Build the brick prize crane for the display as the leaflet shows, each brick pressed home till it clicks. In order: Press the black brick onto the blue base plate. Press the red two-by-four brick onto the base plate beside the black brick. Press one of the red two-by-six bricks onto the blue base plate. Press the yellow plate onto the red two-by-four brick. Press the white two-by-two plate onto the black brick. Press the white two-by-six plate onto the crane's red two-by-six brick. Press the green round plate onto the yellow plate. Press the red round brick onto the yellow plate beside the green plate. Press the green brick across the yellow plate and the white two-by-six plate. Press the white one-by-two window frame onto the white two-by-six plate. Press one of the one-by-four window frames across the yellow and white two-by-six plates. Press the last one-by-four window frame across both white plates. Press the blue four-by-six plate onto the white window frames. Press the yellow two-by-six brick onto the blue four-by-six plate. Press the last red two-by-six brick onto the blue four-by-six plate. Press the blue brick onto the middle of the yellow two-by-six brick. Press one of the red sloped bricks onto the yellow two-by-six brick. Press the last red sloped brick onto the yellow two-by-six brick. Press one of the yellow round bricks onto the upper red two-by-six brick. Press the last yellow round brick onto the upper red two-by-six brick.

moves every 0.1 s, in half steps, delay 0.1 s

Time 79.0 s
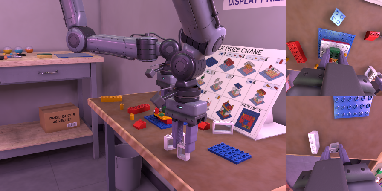C514 R526577407500600500568500426031e505465350 L522573479500600500545500411033e439513513

R500498500 L500496500
R500480504 L500478500
R500462512 L496462504500500500491
R503448534500504500500 L477472529500504500500
R501444558500506502500e529484527 L451492557500508500500
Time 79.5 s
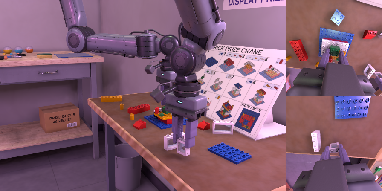C514 R526573409500600500568500426031e506463350 L522568479500600500545500411031e439513514

R498458580500508502500 L434502574500510502500
R500476592500510500500 L430504576500510502500
R502488598500510500500 L432504576500510500500
R502494602500510500500 L432506576500510500500
R500494602500510500500 L432506576502510500500
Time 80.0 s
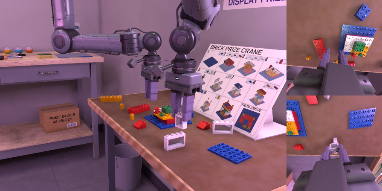C514 R527563430500600500561500421031e514464364 L506568497500600499537499407031e419515523

R500494600500512500500e526510593 L432506576502512500500
R502494600500512500500e522504598 L432506574500512500500
R502494602500510500500e522492602 L432506574500510500500
R500494600500510500500e516490602 L432506574500510500500
R502494598500510500500e504498598 L432506576500510502500
